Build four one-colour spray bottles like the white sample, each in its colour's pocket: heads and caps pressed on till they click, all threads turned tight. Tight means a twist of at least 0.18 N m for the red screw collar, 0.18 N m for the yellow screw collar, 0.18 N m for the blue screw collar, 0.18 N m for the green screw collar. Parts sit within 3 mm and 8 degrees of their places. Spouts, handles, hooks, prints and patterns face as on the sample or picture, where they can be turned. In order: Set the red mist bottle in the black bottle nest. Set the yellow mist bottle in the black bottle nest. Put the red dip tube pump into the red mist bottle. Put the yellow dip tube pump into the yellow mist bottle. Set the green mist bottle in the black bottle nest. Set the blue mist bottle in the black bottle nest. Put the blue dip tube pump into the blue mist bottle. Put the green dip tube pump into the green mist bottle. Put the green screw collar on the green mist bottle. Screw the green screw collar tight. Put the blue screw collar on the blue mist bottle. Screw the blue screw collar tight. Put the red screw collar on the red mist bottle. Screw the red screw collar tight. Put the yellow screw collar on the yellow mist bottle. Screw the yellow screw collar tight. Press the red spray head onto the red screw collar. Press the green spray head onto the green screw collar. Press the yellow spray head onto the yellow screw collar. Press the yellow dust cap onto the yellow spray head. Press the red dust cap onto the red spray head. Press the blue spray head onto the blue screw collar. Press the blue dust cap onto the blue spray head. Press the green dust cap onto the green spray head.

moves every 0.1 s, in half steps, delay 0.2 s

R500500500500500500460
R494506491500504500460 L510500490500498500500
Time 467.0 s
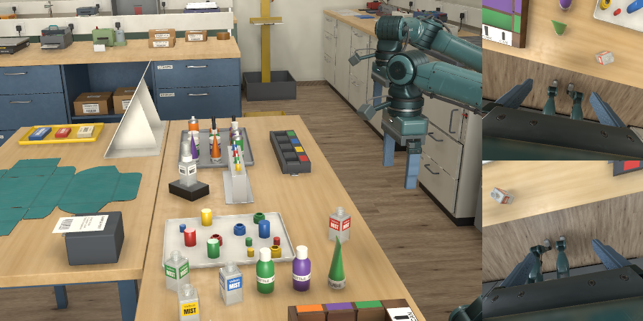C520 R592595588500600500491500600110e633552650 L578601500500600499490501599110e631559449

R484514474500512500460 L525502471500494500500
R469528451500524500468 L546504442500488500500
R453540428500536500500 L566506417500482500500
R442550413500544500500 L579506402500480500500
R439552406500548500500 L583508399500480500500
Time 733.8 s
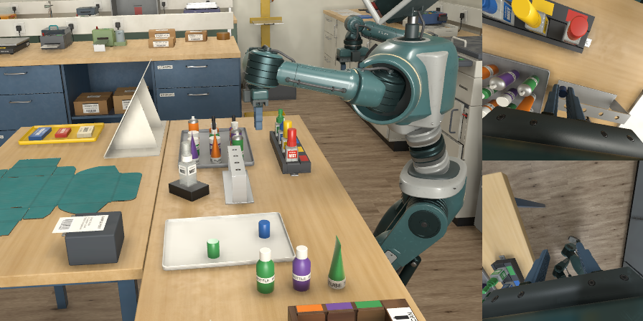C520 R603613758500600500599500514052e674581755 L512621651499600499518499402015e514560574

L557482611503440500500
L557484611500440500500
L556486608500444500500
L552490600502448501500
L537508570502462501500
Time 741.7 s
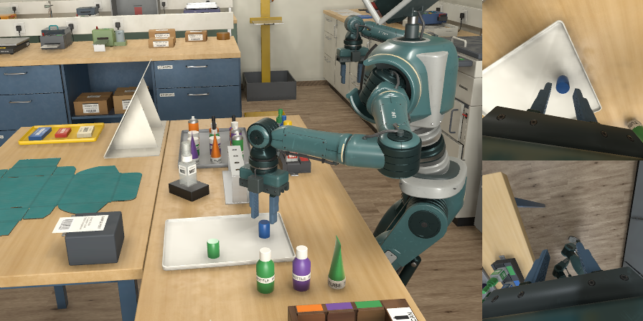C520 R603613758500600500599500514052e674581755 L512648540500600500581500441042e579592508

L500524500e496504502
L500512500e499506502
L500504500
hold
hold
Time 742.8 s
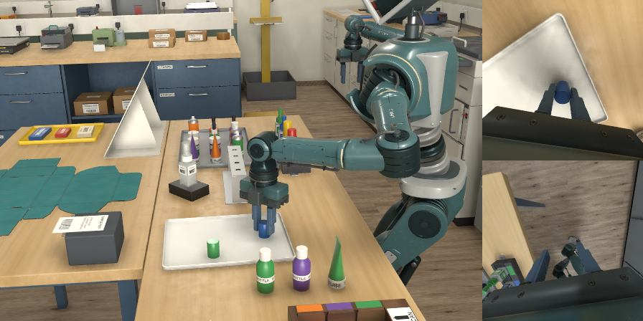C520 R603613758500600500599500515052e674581755 L512654541500600500581500441028e579592508

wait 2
L500488503
L500466503
L504450525
L511446561e472496505
L514452595e454490507
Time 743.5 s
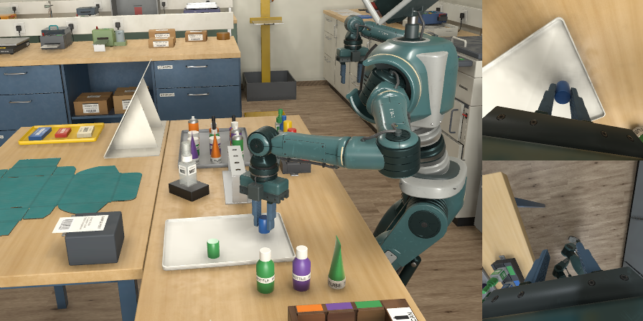C520 R603613758500600500599500515052e674581755 L512650541500600501581501442027e579592508

L515462614e433478512
L518470620e420464517
L520474621e411460525
L519476623
L519474623
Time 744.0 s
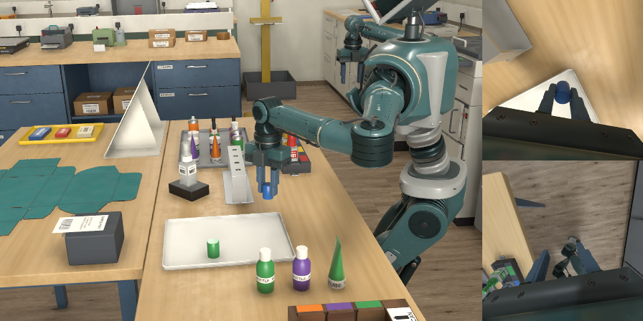C520 R603613758500600500599500515052e674581755 L516639568500600500581500441027e566587510

L520476624501502498500
L519474626
L517474625
L519474623
L517474625
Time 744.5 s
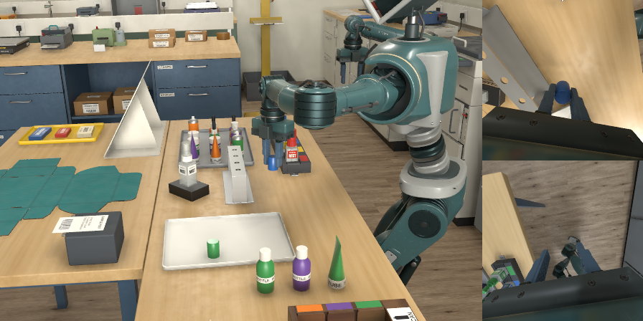C520 R603613758500600500599500514052e674581755 L520632600500600499581500441027e538571525

L517474625e438448623
L519474626e451452625
L519472623e466458625
L519472623
L517472625503502500500
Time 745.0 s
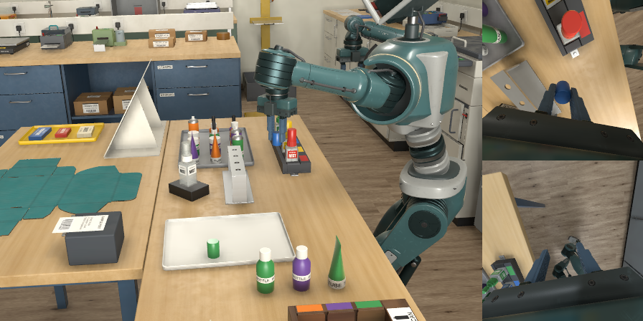C520 R603613758500600500599500515052e674581755 L524625632499600499581500441027e519557556

L519474623
L519474623
L517474622
L517474622
L516476619
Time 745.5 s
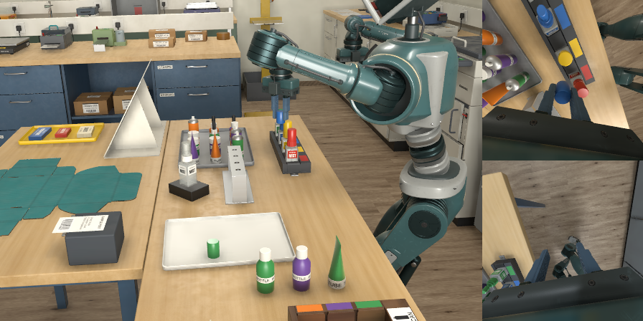C520 R603613758500600500599500515052e674581755 L529618664500600500580500440027e516551588

L515480614
L513500592500500500500
L507530556
L502548526
L498552506
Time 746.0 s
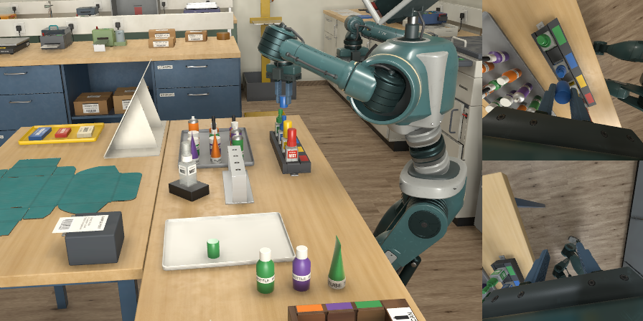C520 R603613758500600500599500515052e674581755 L533614692500600499580500440027e524552617

L499546502
L500540500
L500530500
hold
hold
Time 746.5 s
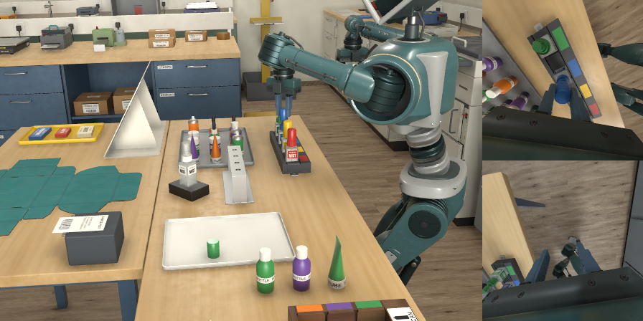C520 R603613758500600500599500515052e674581755 L533626694499600500580500440027e524558621

hold
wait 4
L500502500
L500504500
L500508500
L500510500
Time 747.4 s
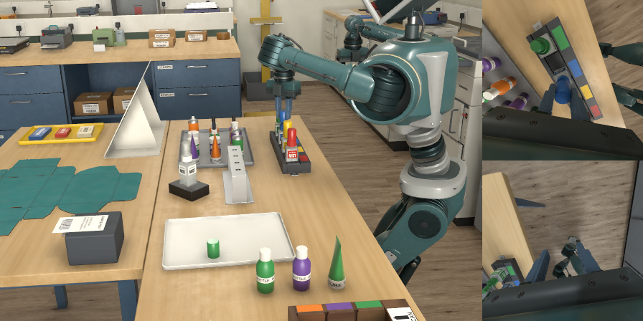C520 R603613758500600500599500514052e674581755 L533627694499600500580500440027e523559621

L500510500
L500510500
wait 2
L503502500
L503498500
L503502500
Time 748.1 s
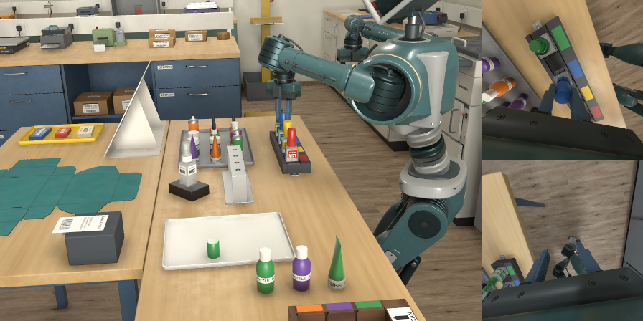C520 R603613757500600500599500515052e674581755 L532629694499600500580500440027e523560621

L501508498
hold
hold
L500500500
hold
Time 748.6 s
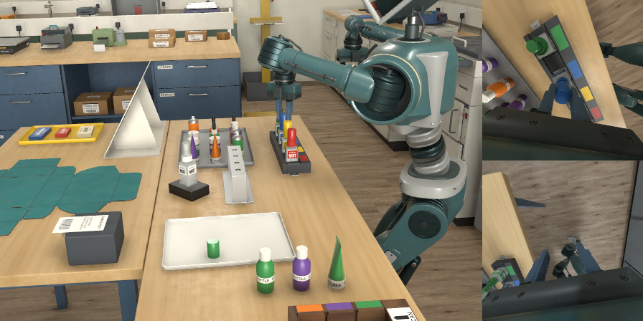C520 R603613758500600500599500514052e674581755 L533630694499600500580500440027e523560621

hold
L500506500
L500510500
L500516500
L500522500
L500526500
L500530500
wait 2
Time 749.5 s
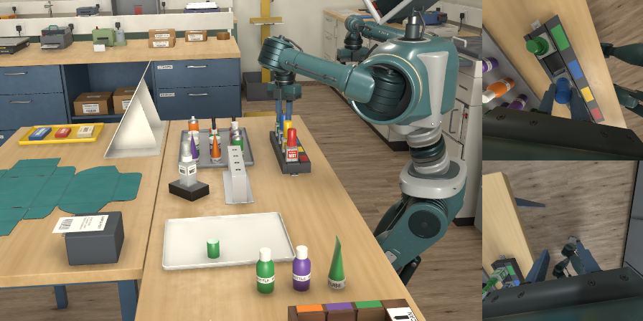C520 R603613757500600500599500515052e674581755 L533630694499600500580501440027e523560622

hold
L500524500
L500516500
L500510500
L500504500500502500514
L500502500
hold
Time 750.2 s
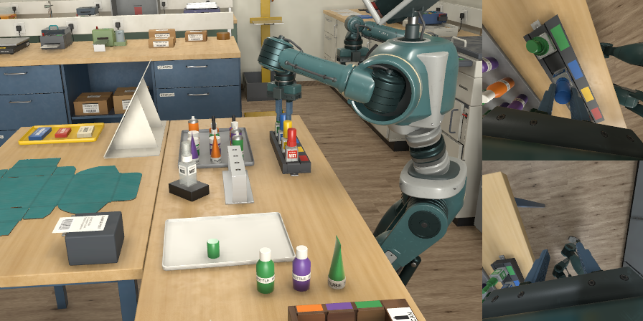C520 R603613757500600500599500515052e674581755 L533630694499600500580501440027e523560622

hold
hold
hold
hold
hold
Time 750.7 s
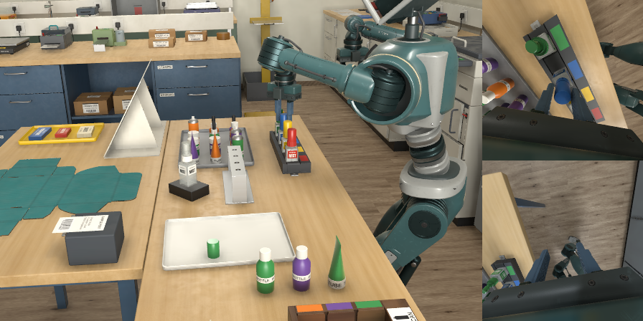C520 R603613758500600500599500514052e674581755 L533631694499600500580501440038e523560621

L500496500
L500476500
L498454496
L492436477
L485434452
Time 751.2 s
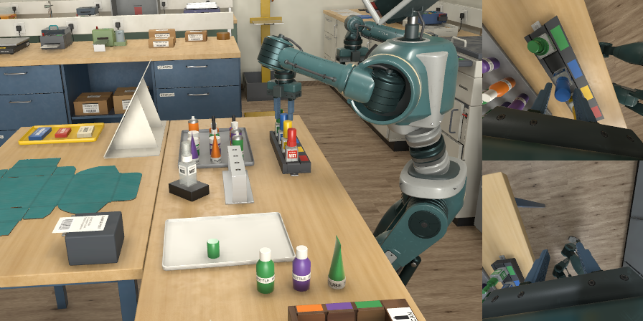C520 R603613758500600500599500515052e674581755 L533627694499600500580501440041e523559621

L473462417
L467496391
L461516378
L463518379e478498379
L463518376e488500379
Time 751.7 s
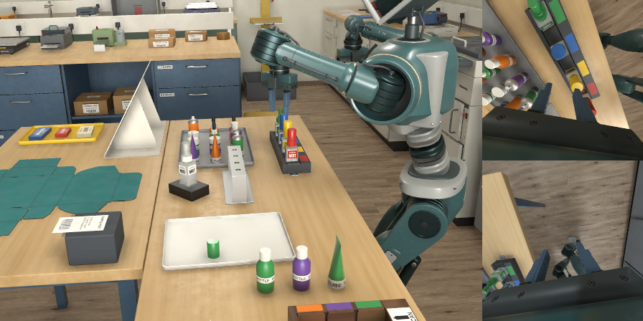C520 R603613758500600500599500514052e674581755 L527618675499600500580501440041e518552604

L463516376
L461516378
L461518378
L463518379
L463516379
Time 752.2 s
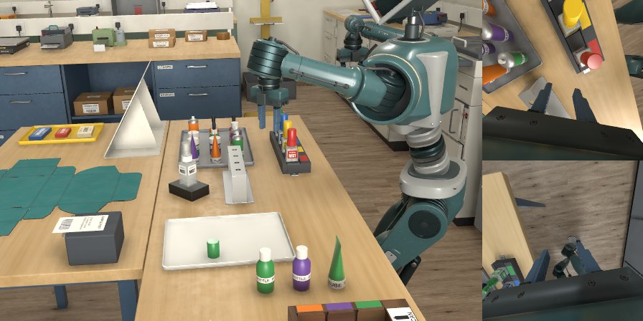C520 R603613758500600500599500515052e674581755 L518623642499600501580501440041e516554572

L461516378
L461516378e553534393
L461516378e561536399
L461516378e566540410
L461516378
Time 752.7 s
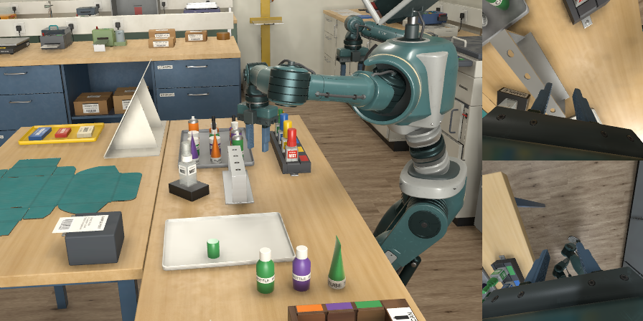C520 R603613757500600500599500515052e674581755 L509627610500600501580500440041e526563540

L461516378
L461514378
L461516378
L461516378
L461516378
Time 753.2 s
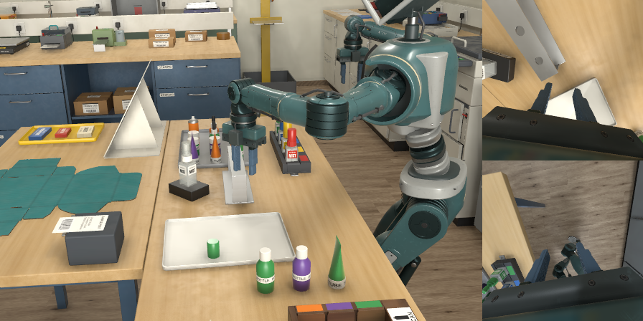C520 R603613758500600500599500515052e674582755 L499632574500600501580500440041e548577518

L461516378
L461514378
L460514376
L459516378
L461516382e500506503
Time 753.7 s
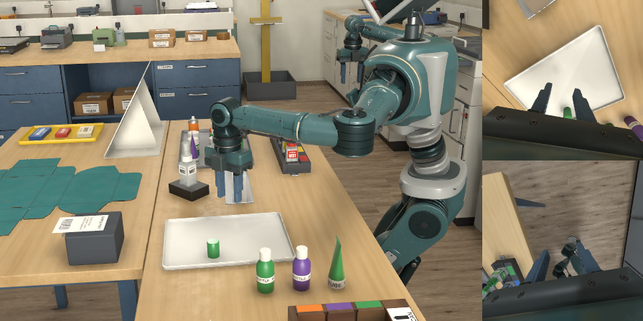C520 R603613758500600500599500515052e674582755 L490636545501600501580500440041e557582513

L463520389
L474530423
L486538458
L490524486
L495508497
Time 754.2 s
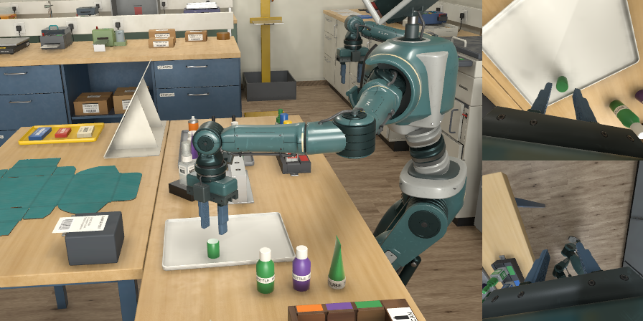C520 R603613757500600500599500514052e674581755 L483642519501600501580500440041e557583513

hold
hold
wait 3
L500512500
L502524501
L502536501
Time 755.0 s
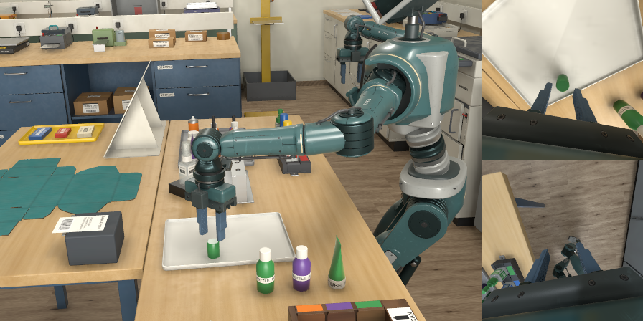C520 R603613758500600500599500515052e674581755 L482644518500600500580500440041e556582513

L499538502
L500534500
L499524502
L500514500
L500504500
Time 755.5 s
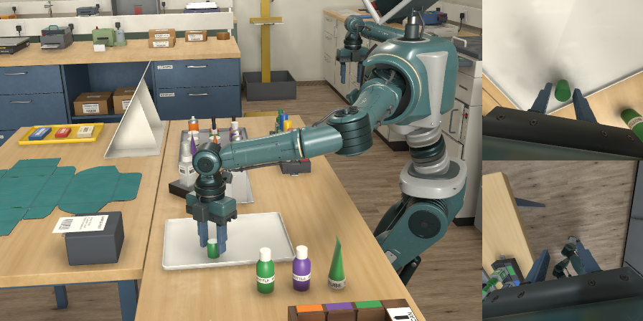C520 R603613758500600500599500515052e674581755 L482654518500600500580500440041e555582514

hold
hold
L500500500500500500460
hold
hold
hold
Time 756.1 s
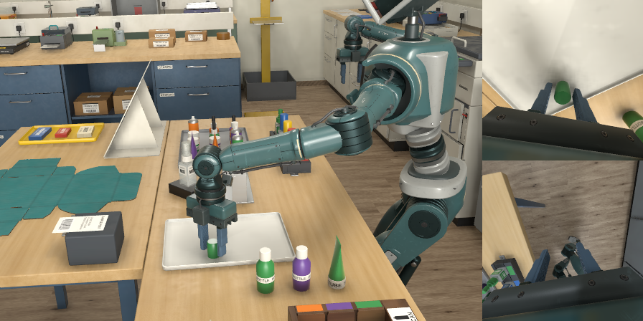C520 R603613758500600500599500515052e674581755 L482654518500600500580500440037e555582514

hold
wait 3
L500486500
L500462500
L504436512
L508416530
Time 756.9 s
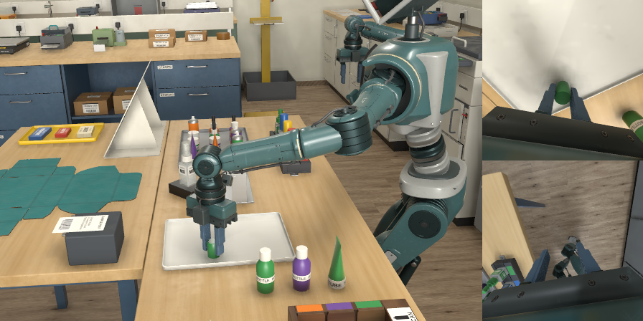C520 R603613758500600500599500514052e674581755 L482652518500600500580500440027e556582513

L516418560
L523438592
L530464614
L533480623
L533486626
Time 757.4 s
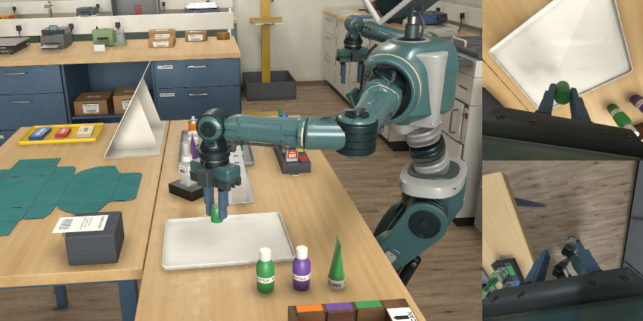C520 R603613758500600500599500514052e674581755 L485635530500600500580500440027e558582512

L534488629
L534488629
L534488629
L532488628
L533488626e438464547
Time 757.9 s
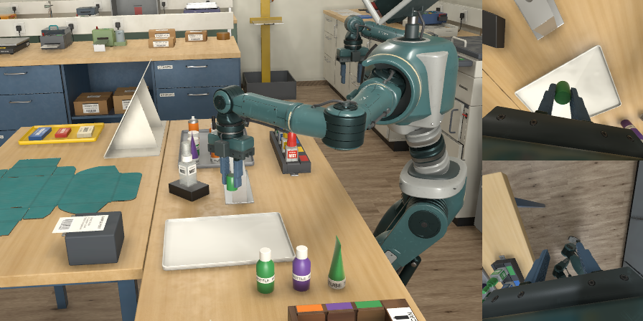C520 R603613758500600500599500515052e674581755 L494630566500600499580500440027e548577517

L533488626e434458556
L533488626e432454569
L535488627
L533486626
L533486626
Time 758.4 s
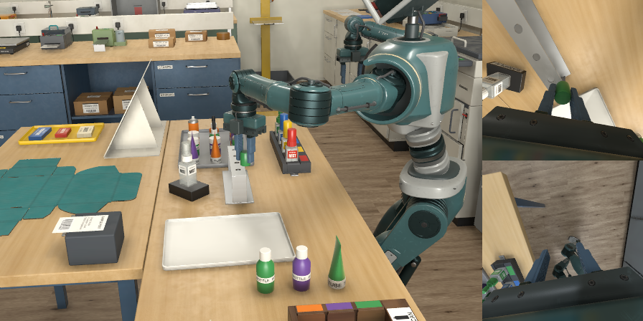C520 R603613757500600500599500515052e674581755 L501627596500600499580500440027e534569529

L533488626
L533488626
L533486626e464470614
L532486628e474472621
L533486626e484478623
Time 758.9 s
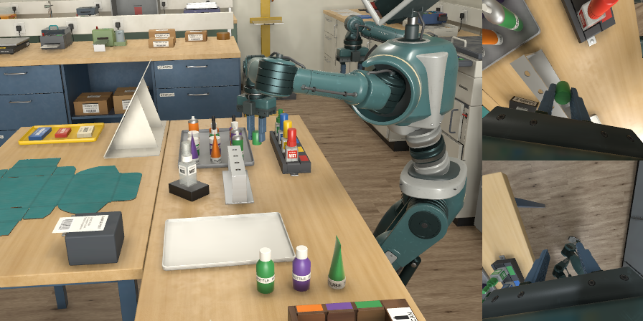C520 R603613758500600500599500515052e674581755 L510623632500600499580500440027e517559562

L533488626e494484623
L532486625
L532486625
L533488626
L533488626
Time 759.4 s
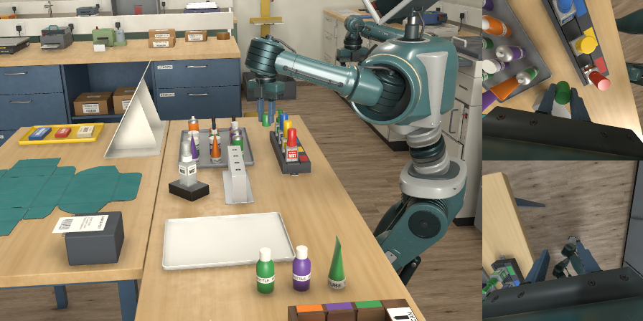C520 R603613758500600500599500514052e674581755 L518620663499600499580500440027e515555589

L532486625
L532486625
L532488625
L528498610
L521514585
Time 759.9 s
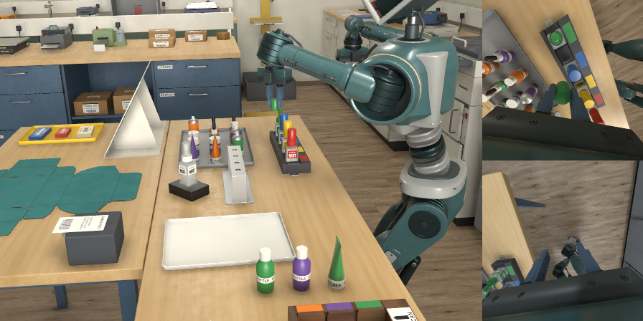C520 R603613758500600500599500515052e674581755 L526616696499600499580500440027e524556622

L509530553
L501542523
L495544504
L497544498
L498532499
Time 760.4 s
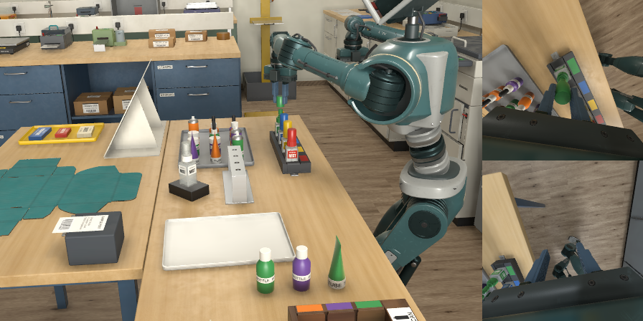C520 R603613758500600500599500515052e674581755 L531622715499600500580501440027e538565641

L500516500
hold
hold
hold
hold
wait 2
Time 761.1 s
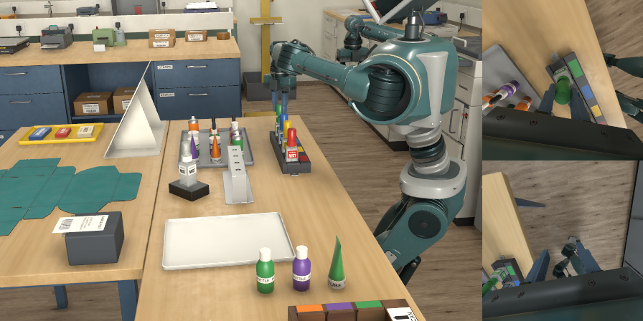C520 R603613758500600500599500514052e674581755 L531627715499600500580501440027e537567641

L500500500
L501502498
L501506498
L500510500
L500510500
L502510501
hold
L500508500
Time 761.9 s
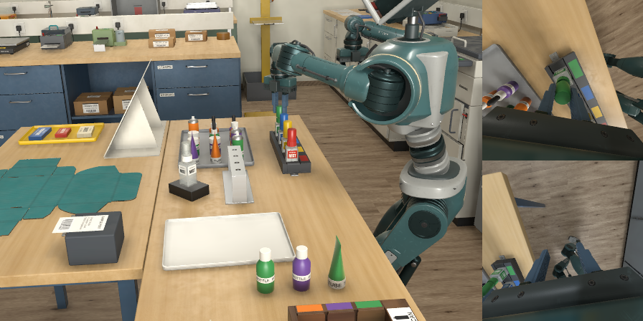C520 R603613758500600500599500514052e674581755 L531629715499600500580501440027e537568640

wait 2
L502502501
L502498501
L503502502
L502508501
hold
L500504500
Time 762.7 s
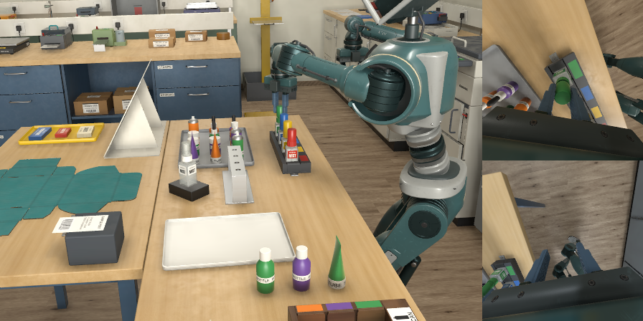C520 R603613758500600500599500514052e674581755 L531629715499600500580501440027e537568641

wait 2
L500506500
L500510500
L500516500
L500522500
L500528500
L500532500
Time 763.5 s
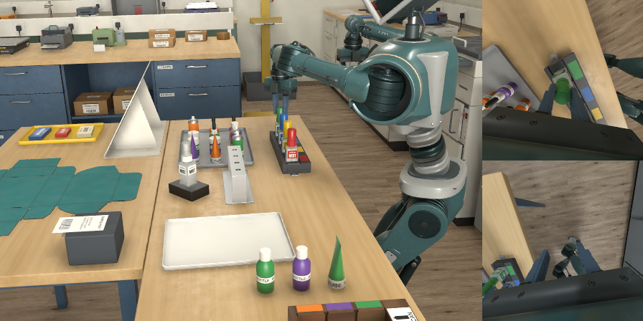C520 R603613757500600500599500515052e674581755 L531630715499600500580501440027e537568641

hold
hold
hold
L500524500
L500518500
L500510500
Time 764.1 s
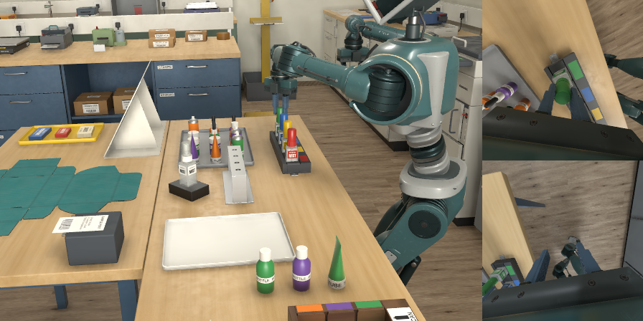C520 R603613757500600500599500515052e674581755 L531630715498600500580501440027e537569641

L500504500498500499514
L500502500
hold
hold
L500496500
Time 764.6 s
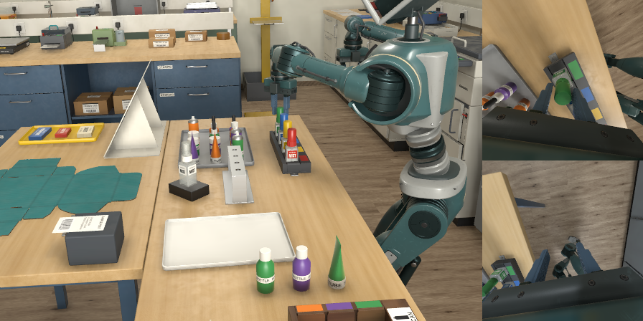C520 R603613758500600500599500515052e674581755 L531631715499600499580500440041e537569641

L500482500
L498462499502502501500
L496436495502512501500
L494418491500526500519
L489410480498552499500
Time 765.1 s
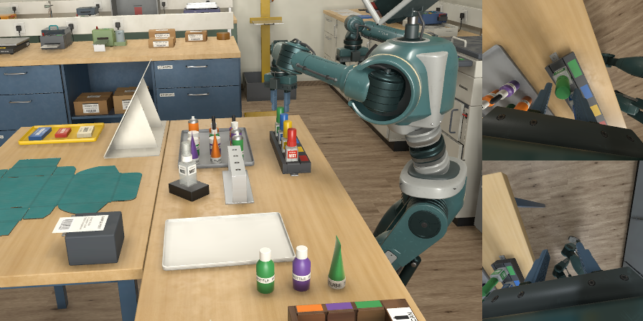C520 R603613758500600500599500515052e674581755 L531625715499600500579501439041e537566641

L484410471500576500500
L481412467500586500500
L485422470500580500500
L491452479500558500500
L494484488500536500500
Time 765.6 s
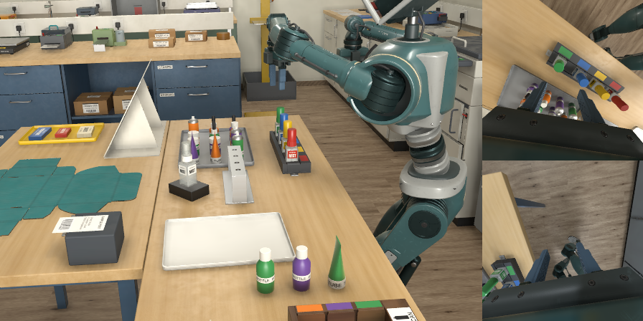C520 R603613757500600500599500515052e674581755 L527600708499600500527501404060e535554634

L495500494498518499500
hold
hold
hold
hold
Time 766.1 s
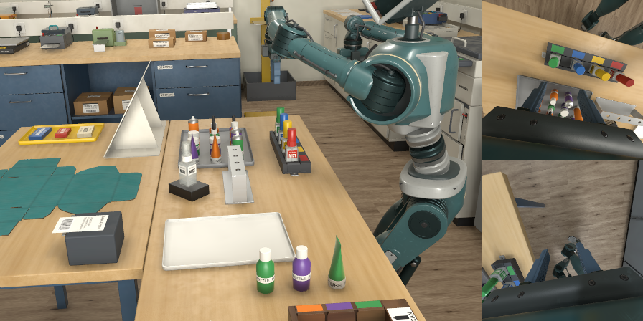C520 R603613758500600500599500514052e674581755 L526598706499600500510500400060e534553632

hold
hold
hold
hold
hold
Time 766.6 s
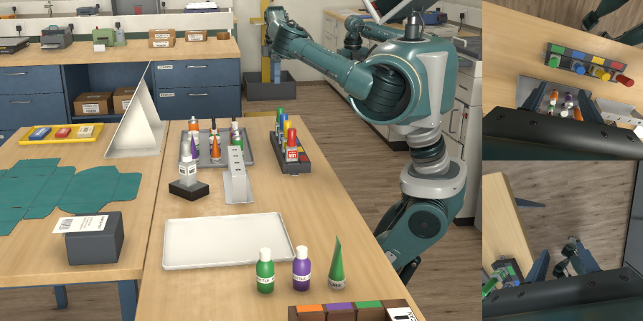C520 R603613758500600500599500515052e674581755 L526598706499600500510500401060e534553632

hold
